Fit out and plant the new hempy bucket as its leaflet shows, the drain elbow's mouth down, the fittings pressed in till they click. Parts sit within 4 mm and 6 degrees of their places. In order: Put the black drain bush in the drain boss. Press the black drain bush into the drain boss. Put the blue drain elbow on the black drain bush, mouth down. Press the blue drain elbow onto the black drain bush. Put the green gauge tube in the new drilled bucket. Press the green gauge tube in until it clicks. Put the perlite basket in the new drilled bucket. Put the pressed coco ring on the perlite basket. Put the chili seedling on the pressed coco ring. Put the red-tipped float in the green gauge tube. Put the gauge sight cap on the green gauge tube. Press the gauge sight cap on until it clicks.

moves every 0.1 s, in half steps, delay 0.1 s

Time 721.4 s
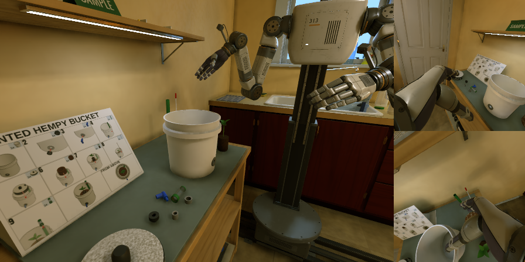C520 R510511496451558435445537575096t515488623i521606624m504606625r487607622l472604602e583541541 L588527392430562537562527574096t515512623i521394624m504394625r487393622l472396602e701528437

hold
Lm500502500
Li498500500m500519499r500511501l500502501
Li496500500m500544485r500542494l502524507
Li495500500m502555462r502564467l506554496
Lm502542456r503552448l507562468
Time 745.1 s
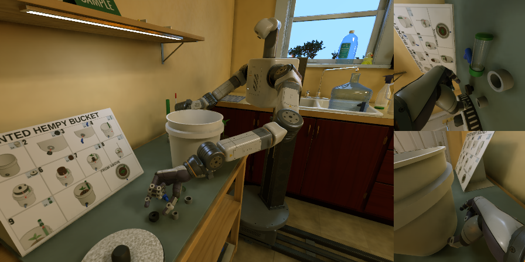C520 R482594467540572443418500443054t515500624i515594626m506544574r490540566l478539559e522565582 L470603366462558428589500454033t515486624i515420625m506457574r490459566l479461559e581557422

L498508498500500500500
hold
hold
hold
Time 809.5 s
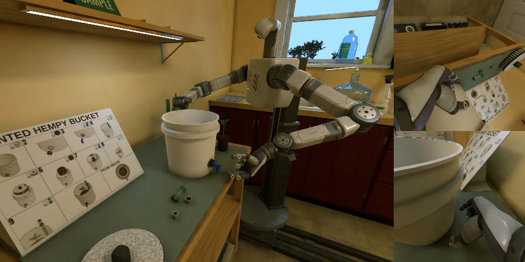C520 R478591470535584459422501437055t515499625i515594625m506544574r490540566l479539559e512545582 L535593410405478479520403511035t515488624i515419625m506456574r490460566l478461559e661553433

R521434542503518484500e476452552 L519458439518478526500
R529438542497520484500e483468565 L517452439518476526500
R535448543485516489500 L517444443518476526500
R539460539474510494500 L516438447520478526500
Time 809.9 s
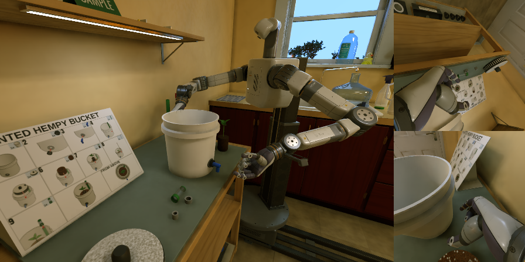C520 R483576479537580452415509448055t515499625i515594625m506544574r490540566l479539559e507537597 L540582396416465459538407502036t515488624i515418625m506456574r490460566l478461559e665559440

R541480535466504499500 L516434451520480526500
R544492532462500501500 L514430453522480528500
R547504534462496503500 L509428459522482528500
R553508538462496503500 L505428464524484526500e490520505
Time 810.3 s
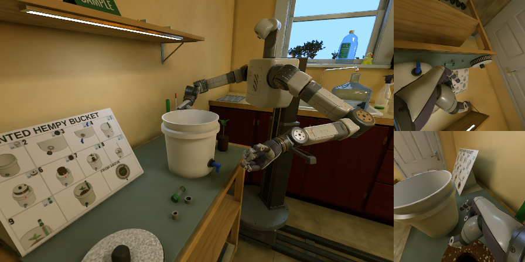C520 R492573486536565433414495449055t515499625i515594625m506544574r490540566l479539559e510547613 L543567385430458443555416494036t515488624i515418625m506456574r490460566l478461559e665561442

R562508549466498503500 L498428474526486526500e484518499
R572506558470498502500 L491430483528490526500e479514492
R575504562476502498500 L480434494528494524500e473510484
R571502560484504495500 L469440506530498523500e468512479
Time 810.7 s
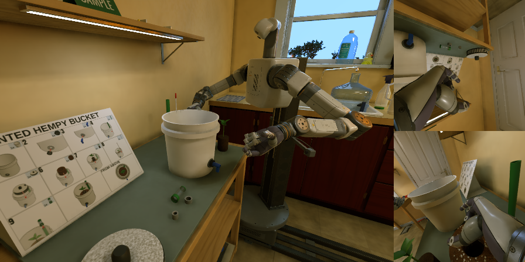C520 R506574497535550421415483451055t515499625i515594625m506544574r490540566l479539559e522563628 L542553381442459430569430484036t515488624i515418625m506456574r490460566l478461559e661563440

R560500551492504495500 L456446519532502521500e458512473
R547496540496504496500 L445452530535506519500e452512470
R528498524 L436460543535508515500e444512467
R515500513500502498500 L432464553535510511500e439510465
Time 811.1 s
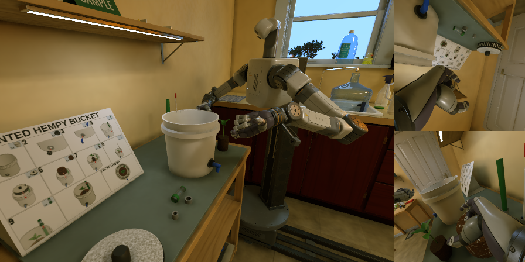C520 R516573505534546418413483454055t515499625i515594625m506544574r490540566l479539559e530569636 L533544385445468423576444469036t515488624i515418625m506456574r490460566l478461559e654565436

R505502506 L425468564533514509500
L424472572534514507500
L423474578532514505500
L425476580532516503500
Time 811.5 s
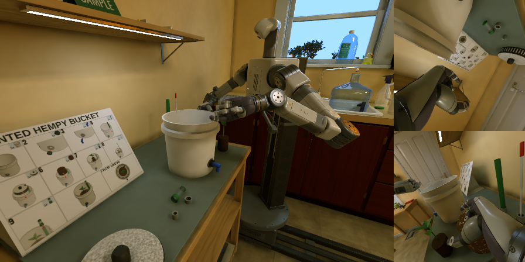C520 R517573506534546418412484455055t515499625i515594625m506544574r490540566l479539559e533570638 L516538401439485422575460448036t515488624i515418625m506456574r490460566l478461559e637566427

L427478584530516500500
L433482587528516498500e421480465
L435482589526516498500e418482473
L436484591526516496500e413482479
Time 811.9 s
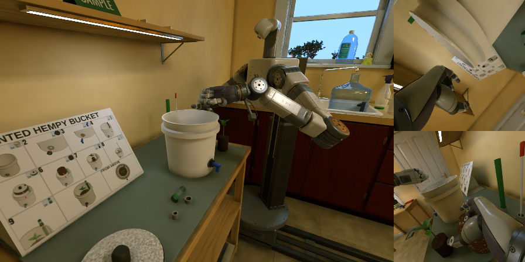C520 R517573506534546418412484455055t515499625i515594625m506544574r490540566l479539559e532571638 L501534419431501428569472433036t515488624i515418625m506456574r490460566l478461559e620562419

L440484591526516496500e409488489
L442486594525516494500e404500500
L446486596523516494500e399508514
L448488598523516492500e398512524
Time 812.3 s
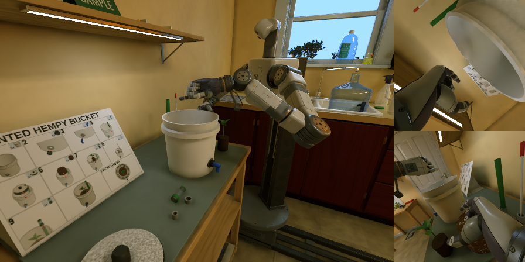C520 R517573506534546418412484455055t515499625i515594625m506544574r490540566l479539559e532570638 L489532438424516437560482423036t515488624i515418625m506456574r490460566l478461559e600561419

L452490602523518492500e399514532
L454492603521518490500e401512538
L460496603519516490500
L462498601519516490500
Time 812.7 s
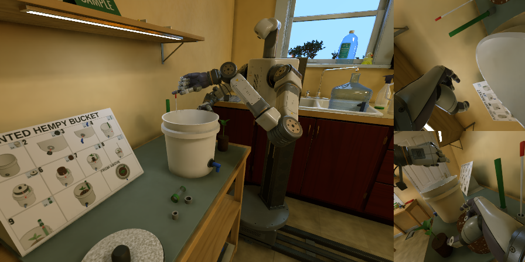C520 R517573506534546418412484455055t515499625i515594625m506544574r490540566l479539559e532571638 L479531460419530450550490414036t515488624i515418625m506456574r490460566l478461559e579564427

L465502604519516490500
L469506604517516487500
L473510606515516485500
L477516605513516485500e439506559
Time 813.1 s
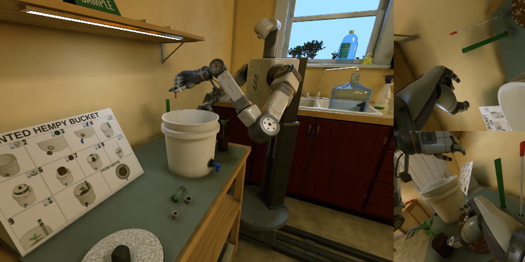C520 R517573506534546418412484455055t515499625i515594625m506544574r490540566l479539559e532571638 L473533482418543463540497408036t515488624i515418625m506456574r490460566l478461559e564564437

L481522605513516485500
L486528599511516485500
L491534588509514485500
L494538574505512486500
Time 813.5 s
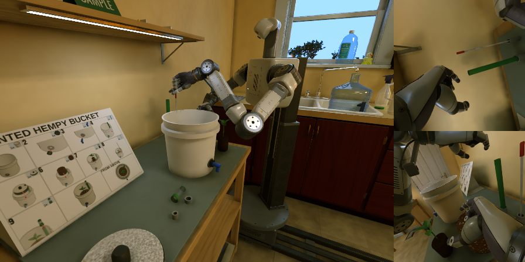C520 R517573506534546418412484455055t515499625i515594625m506544574r490540566l479539559e532570638 L470539502420554475529500404036t515488624i515418625m506456574r490460566l478461559e555566448

L497534558503508488500
L499528542503506490500
L500520526
L501514514500502498500
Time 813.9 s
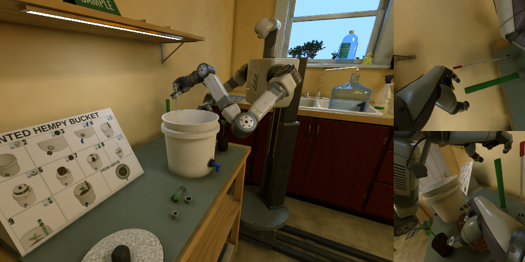C520 R517573506534546418412484455055t515499625i515594625m506544574r490540566l479539559e532570638 L470545512423560480525500403036t515488624i515418625m506456574r490460566l478461559e552567453

hold
hold
hold
L496502498t500494500i500505500
L490506497
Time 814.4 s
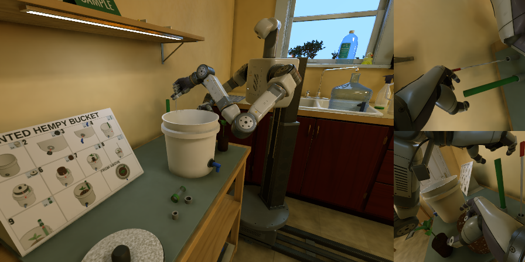C520 R517573506534546418412484455055t515499625i515594625m506544574r490540566l479539559e532570638 L470546513423560480525500403035t515487624i515419625m506456574r490460566l478461559e552567454

L482514495502500498500i500505500
L476518494t500496500i500505500
L476520494t500497500i500505500
L478518494t500497500i500505500
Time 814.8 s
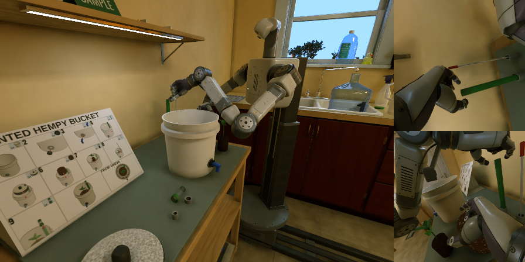C520 R517573506534546418412484455055t515499625i515594625m506544574r490540566l479539559e532570638 L465549512423561481525500403025t515481624i515426625m506456574r490460566l478461559e553568454

L484514497t500496500i500505500
L488508497t500496500i500505500
Lt500496500i500505500
Lt500496500i500505500
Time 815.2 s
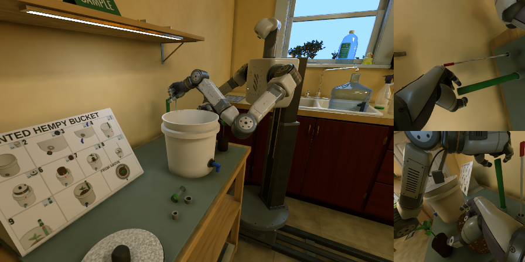C520 R517573506534546418412484455055t515499625i515594625m506544574r490540566l479539559e532570638 L463551511423561481525500403019t515478624i515431625m506456574r490460566l478461559e553568454

Lt500496500i500505500
Lt500496500i500505500
Lt500496500i500505500
Lt500496500i500505500
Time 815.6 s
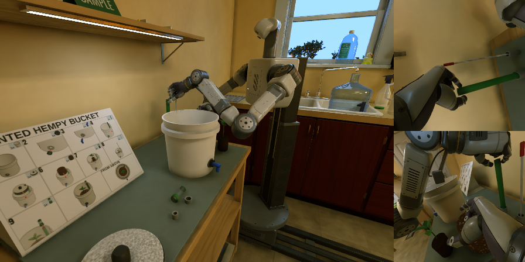C520 R517573506534546418412484455055t515499625i515594625m506544574r490540566l479539559e532570638 L463551511423561481525500403011t515473624i515438626m507456574r490460566l478461559e553568454

Lt500495500i501505500
Lt500499500i500502500
Lt501488497i502512496m500500499r500500499l501500499
Lt502477492i504523490m500500497r500500497l501500497
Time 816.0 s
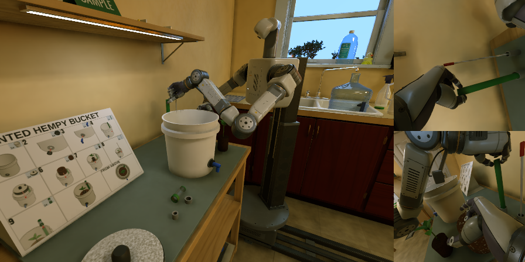C520 R517573506534546418412484455055t515499625i515594625m506544574r490540566l479539559e532570638 L463551511423561481525500403009t515471625i515439626m507456574r490460566l478461559e553568454

Lt503470487i506529485
Lm500500497r500500497
Lt503470488i506529486m500500497r500500497l501500498
Lt503470488m500500497l501500498
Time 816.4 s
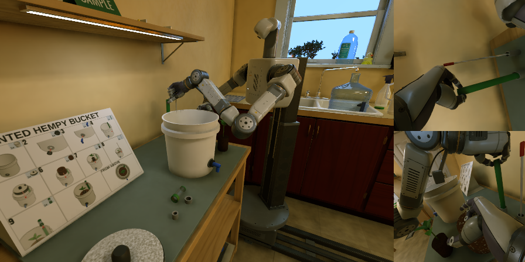C520 R517573506534546418412484455055t515499625i515594625m506544574r490540566l479539559e532570638 L463551511423561481525500403006t515469624i516441625m507456571r490460563l479461557e553568454

Lm500500497r500500497l500500498
L500496500m500500497r500500497l500500498
L500490500
L500478500m500500497r500499497l500499498
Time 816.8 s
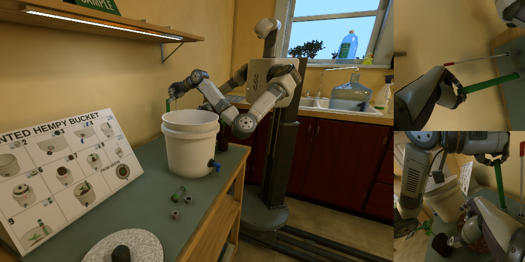C520 R517573506534546418412484455055t515499625i515594625m506544574r490540566l479539559e532570638 L463550511423561481525500403006t515469624i516441625m507456567r490460559l479461554e552568454

L502462502500502500500e481484507
L504448500500504502500m500500497
L508440495502508504500m500499498r500499499l500499499
L519434484503514508500
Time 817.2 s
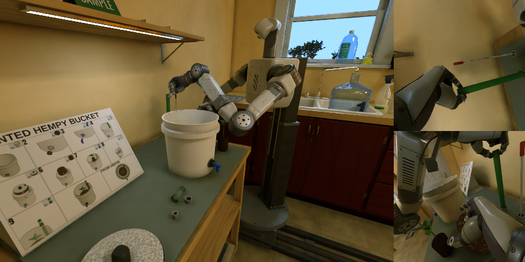C520 R517573506534546418412484455055t515499625i515594625m506544574r490540566l479539559e532571638 L463541511422560483522501402006t515469624i516441625m507456564r490459557l478459552e549564454

L534428473505520510500
L547422464503520510500m500500499r499499499l500499499
L556420458501518508500
L560416453500514506500
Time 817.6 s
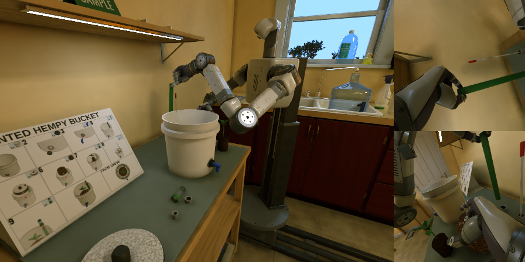C520 R517573506534546418412484455055t515499625i515594625m506544574r490540566l479539559e532570638 L472525505416555495508504400006t515469624i516441625m507455563r490458556l478458551e551558446

L560416451500512504500e507462462
L560418449498508502500e505458464
L561418447498506502500e505452464
L557418440496504500500e505444462
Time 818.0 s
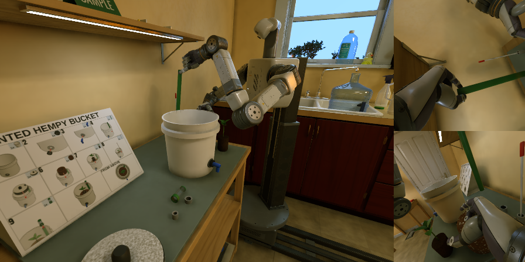C520 R517573506534546418412484455055t515499625i515594625m506544574r490540566l479539559e532570638 L485508494415552500502503400006t515469624i516441625m507455562r490458556l478458551e552549438

L555422438e505444468
L550426434496500498500e509442467
L544430427496496496500e513442467
L530442422497492494500
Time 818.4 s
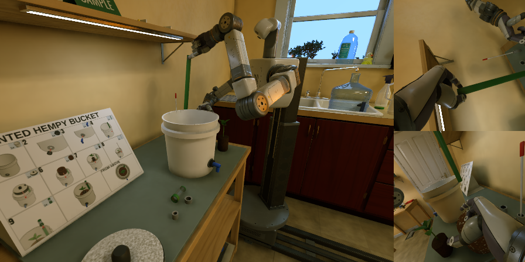C520 R517573506534546418412484455055t515499625i515594625m506544574r490540566l479539559e532570638 L495493481415553499501501400006t515469624i516441625m507455562r490458556l478458551e554538431

L512458421499488490500
L492480427499486490500
L477500442501486490500
L475512464501490492500
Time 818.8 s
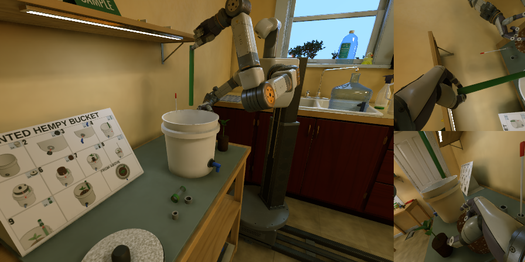C520 R517573506534546418412484455055t515499625i515594625m506544574r490540566l479539559e532570638 L495487466420559492510500401006t515469624i516441625m507455562r490458556l478458551e557531427

L482512480500494494500
L491508491500496498500
L496502498
hold
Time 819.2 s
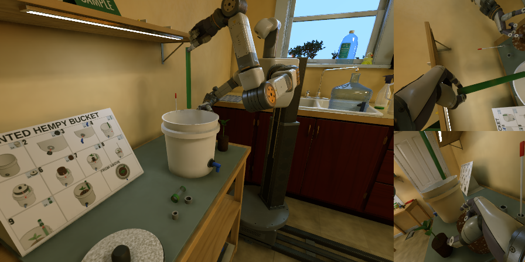C520 R517573506534546418412484455055t515499625i515594625m506544574r490540566l479539559e532570638 L493489463421561490513500401006t515469624i516441625m507455562r490458556l478458551e557531427

hold
hold
L500506500
L500512500
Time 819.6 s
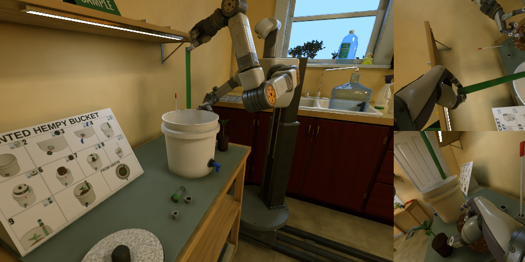C520 R517573506534546418412484455055t515499625i515594625m506544574r490540566l479539559e532570638 L493490463421561490513500401006t515469624i516441625m507455562r490458556l478458551e557532427

L498530500
L498550502500500498500
L498576502
L500592500
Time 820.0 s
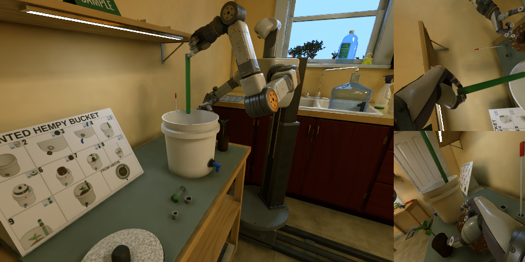C520 R517573506534546418412484455055t515499625i515594625m506544574r490540566l479539559e532570638 L492499463422562490513500401006t515469624i516441625m507455562r490458556l478458551e561539426

L500606500
L500612500e554586502
L500614500e557584509
L500612500e559578511
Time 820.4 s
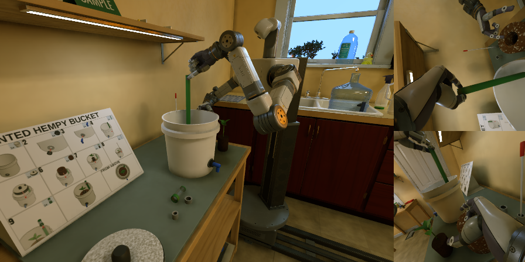C520 R517573506534546418412484455055t515499625i515594625m506544574r490540566l479539559e532570638 L492522463422562490513500401006t515469624i516441625m507455562r490458556l478458551e572556426

L500604500
L500594500
L500572500
L502556500
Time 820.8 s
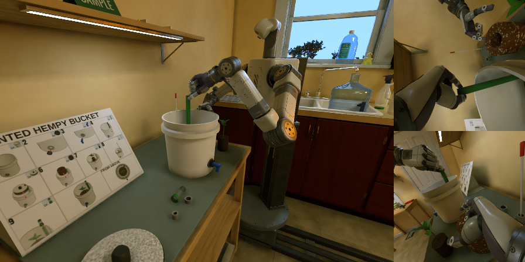C520 R517573506534546418412484455055t515499625i515594625m506544574r490540566l479539559e532571638 L492540463422562490513500401006t515469624i516441625m507455562r490458556l478458551e581566428

L502538500
L500528502
L500520500
L500516500
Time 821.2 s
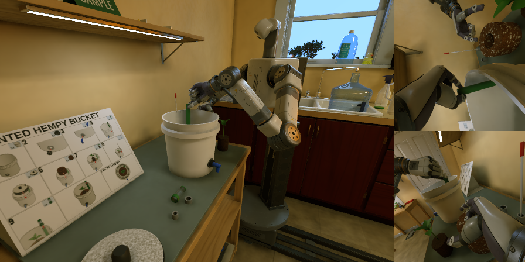C520 R517573506534546418412484455055t515499625i515594625m506544574r490540566l479539559e532571638 L492548463422562490513500401006t515469624i516441625m507455562r490458556l478458551e587571429

L500510500
L500506500
hold
hold
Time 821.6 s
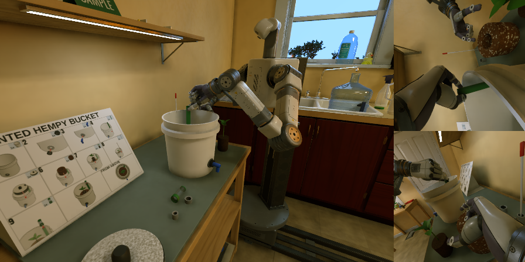C520 R517573506534546418412484455055t515499625i515594625m506544574r490540566l479539559e532571638 L492550463422562490513500401006t515469624i516441625m507455562r490458556l478458551e588572430

hold
Lt502484495i503516494
Lt499500500i500501500
Lt500502500i500498500
Lt500504500i499496500
Lt500508500i499490500m500500502r500501502l500501501
Lt500508500i500490500m500503504r500501506l501503503
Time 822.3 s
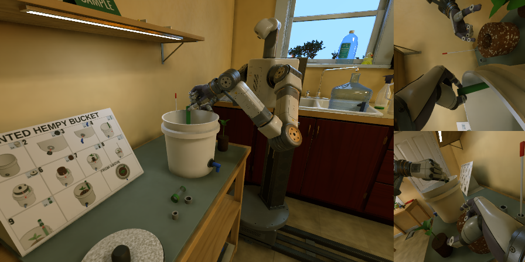C520 R517573506534546418412484455055t515499625i515594625m506544574r490540566l479539559e532571638 L492549463422562490513500401011t515473624i515438626m507455562r490458556l478458551e588572430

Lt500503500i500493500m500501507r500501505l500501504
Li500498500l501501503
Lm499500506r500500502l501501505
Lm499500505r500500502
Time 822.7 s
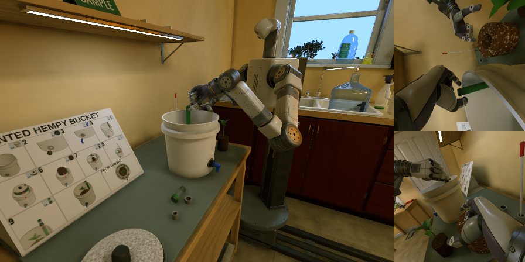C520 R517573506534546418412484455055t515499625i515594625m506544574r490540566l479539559e532571638 L492549463422562490513500401020t515477624i515429626m507457569r490459561l478460555e588572430

Lr500500502l500500504
Lr500500502l500500502
L500496500r500500502
L500490500r500500502
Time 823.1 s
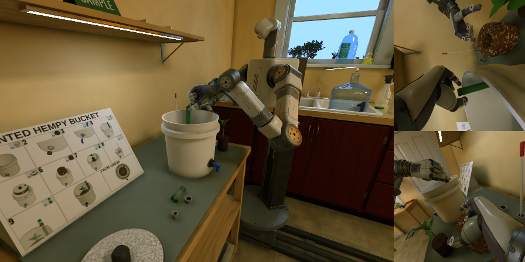C520 R517573506534546418412484455055t515499625i515594625m506544574r490540566l479539559e532571638 L492549463422562490513500401019t515477624i515429626m506457573r490459564l478461559e588572430

L500480496
L501472488
L504474480
L506486472e502494494
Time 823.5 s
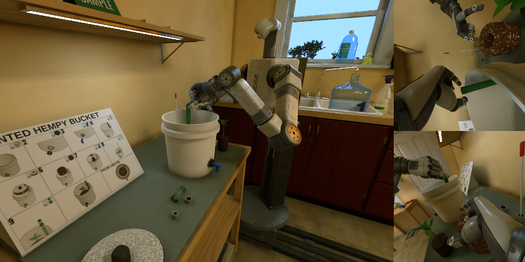C520 R517573506534546418412484455055t515499625i515594625m506544574r490540566l479539559e532571638 L492545462422562490513500401019t515477624i515429626m506457573r490459565l479461559e587569428

L506500472
L504512480
L503520490
L500522498
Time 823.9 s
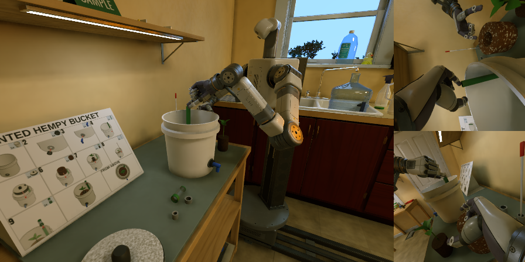C520 R517573506534546418412484455055t515499625i515594625m506544574r490540566l479539559e532571638 L494546457422562490513500401019t515477624i515429626m506457573r490459565l479461559e589570428

L500520500
L500526500
L498530500i501502500m500500501
L496536500
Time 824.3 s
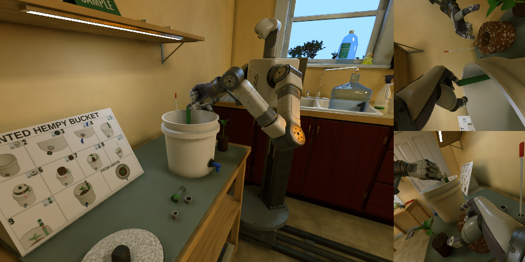C520 R517573507534546418412484455055t515499625i515594625m506544574r490540566l479539559e532570638 L494547457421560490513501401020t515477624i514428626m506457574r490459565l479461559e591572428

L496538500i502503500
L494540500i502504500
hold
hold
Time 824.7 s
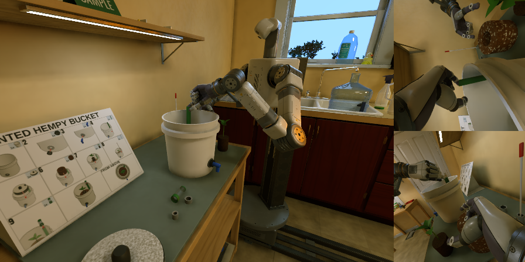C520 R518573507534546418412483455055t515499625i515594625m506544574r490540566l479539559e532571638 L494548457420559491514503401020t515477624i514427625m506457574r490459565l479461559e592573429

L494536498i503505499
L494532498i503506499
L494524498
L496516500i503506500
